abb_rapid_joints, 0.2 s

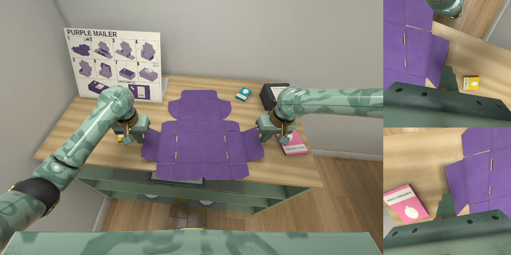R joints 89 49 -117 98 101 -67 70, 449 -274 858, 1 5 -100, 0 100 5, 0. L joints 32 24 -33 99 89 -136 87, 443 195 861, -1 -5 -100, 0 100 -5, 0. Torso joints 373. Base. Head 0 55. Camera 125 0 1399, 57 0 -82, 0 -100 0
T_ROB_R: MoveAbsJ [89.4,49.1,-117.0,98.0,100.6,-67.1,69.7], vmax, fine, tool0;
T_ROB_R: g_MoveTo 0.0;
T_ROB_L: MoveAbsJ [32.0,24.0,-32.8,99.0,88.6,-135.6,87.2], vmax, fine, tool0;
T_ROB_L: g_MoveTo 0.0;
Set_torso [373.2];
Set_base [0.0,0.0,0.0];
Set_head [0.1,55.1];

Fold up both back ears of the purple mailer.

T_ROB_R: MoveAbsJ [85.7,52.6,-115.4,94.6,101.1,-62.6,60.5], vmax, fine, tool0;
T_ROB_L: MoveAbsJ [30.9,25.3,-30.7,99.2,89.0,-132.9,83.8], vmax, fine, tool0;
Set_base [0.0,-0.1,0.0];
